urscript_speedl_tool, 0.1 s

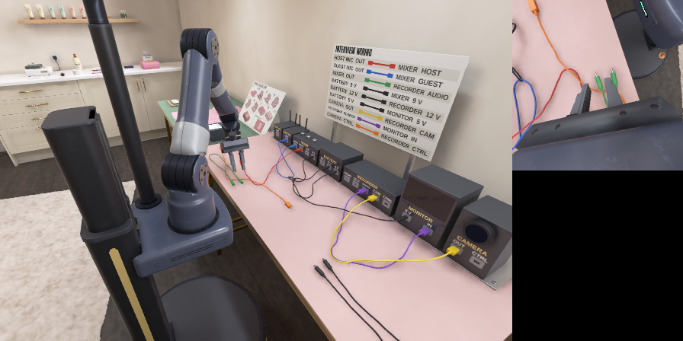R -79 540 943, 17 91 -38, -92 0 -39, 29. Base. Camera 1429, -1 51 86, 100 1 0

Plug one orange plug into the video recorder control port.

speedl(in_tool([-0.027, 0.000, 0.099, 0.14, -0.01, -0.32]), a=5)
rq_move(202)
set_base([0.000, 0.000, 0.00])
